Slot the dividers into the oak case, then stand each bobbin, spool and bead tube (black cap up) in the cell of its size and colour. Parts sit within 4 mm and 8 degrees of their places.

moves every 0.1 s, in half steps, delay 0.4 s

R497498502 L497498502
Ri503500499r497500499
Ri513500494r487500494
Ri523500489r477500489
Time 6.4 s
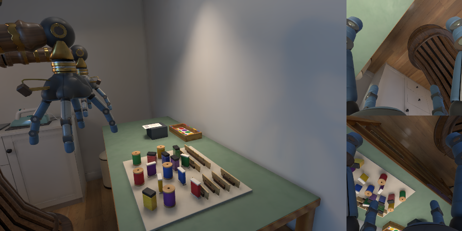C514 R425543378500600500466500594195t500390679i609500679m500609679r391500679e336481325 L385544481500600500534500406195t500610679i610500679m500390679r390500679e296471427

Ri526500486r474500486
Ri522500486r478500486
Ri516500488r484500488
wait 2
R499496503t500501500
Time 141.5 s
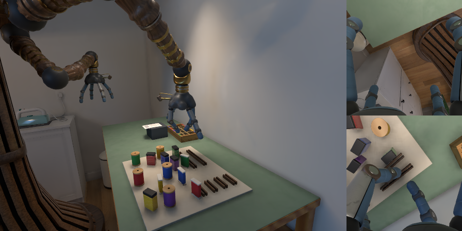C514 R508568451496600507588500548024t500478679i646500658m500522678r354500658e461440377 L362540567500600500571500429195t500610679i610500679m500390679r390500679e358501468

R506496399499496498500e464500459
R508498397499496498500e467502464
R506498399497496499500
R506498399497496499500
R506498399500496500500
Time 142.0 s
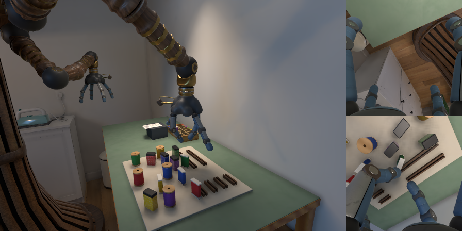C514 R511568420496600507585500553024t500478679i646500658m500522678r354500658e447439359 L363541567500600500571500429195t500610679i610500679m500390679r390500679e358501468

R508500397500496500500e468514473
R507506400499496498500e479512482
R505522416497496499500e486526490
R503540438e493542497
R500548467499498498500e502546503
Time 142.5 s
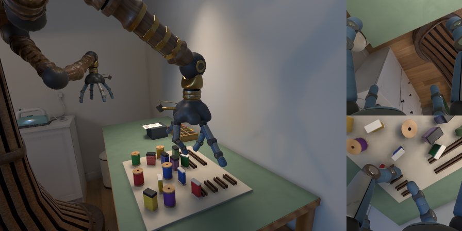C514 R514568394496600507583500556024t500478679i646500658m500522678r354500658e439440351 L362541567500600500571500429195t500610679i610500679m500390679r390500679e358501468

R500538488
R496522500
hold
R496498500
hold
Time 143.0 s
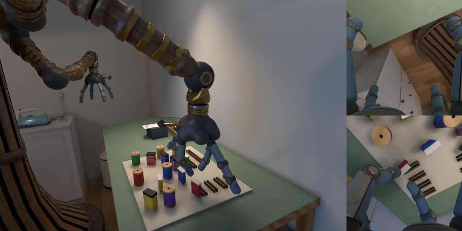C514 R516578377496600506581500559024t500478679i646500658m500522678r354500657e435449348 L363541567500600500571500429195t500610679i610500679m500390679r390500679e359501468

hold
R502506496
R506516491
R505522492
R500524496
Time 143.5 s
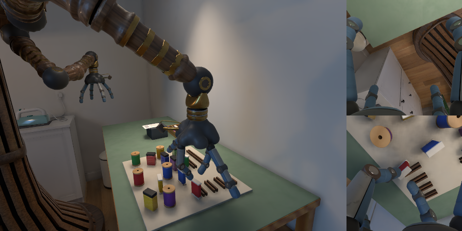C514 R515579377496600506581500559024t500478679i646500658m500522678r354500657e435450348 L362540567500600500571500429195t500610679i610500679m500390679r390500679e359501468

R497524499
R497524502
R497514499
Re507504507
hold
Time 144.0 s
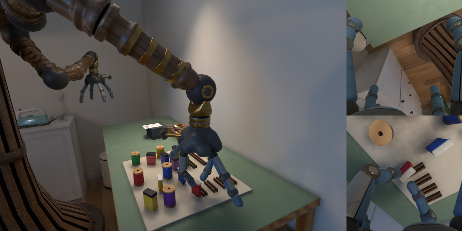C514 R517585375496600506581500559024t500478679i646500658m500522678r354500657e436454349 L363540567500600500571500429195t500610679i610500679m500390679r390500679e359501468

hold
Rt500503499m500499500
Rt500506499m500496500
Rt500506500
Rt500505500m500496500
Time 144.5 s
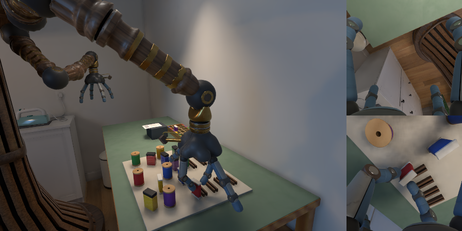C514 R517588375496600506581500559024t500478679i646500658m500522678r354500657e437456350 L362541567500600500571500429195t500610679i610500679m500390679r390500679e358501468

Rt500505500m500495500
Rt500505500
Rt500503500m500498500
Rt500502498i499500501m500496497r501500501
Rt500504496i495500504m500492495r505500504
